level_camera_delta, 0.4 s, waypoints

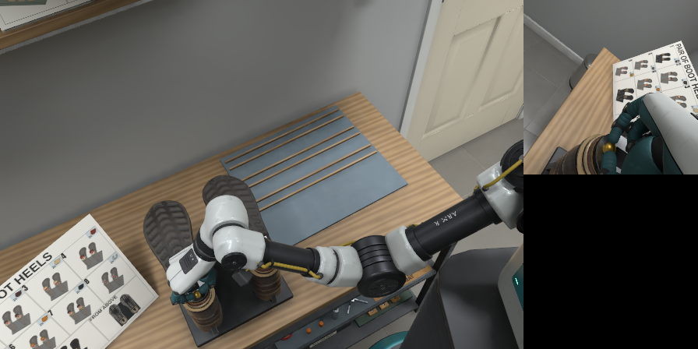R -205 926 377, 0 100 0, -89 0 -45, 3, tips 17 33 106, 19 58 108, 6 45 63, -10 43 56, -22 42 51. Base. Camera 1956, -6 81 59, 100 7 0

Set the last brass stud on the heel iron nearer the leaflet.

R500498500500500500501t500499500i500501500m500500500r500500500l500500500 B500500500
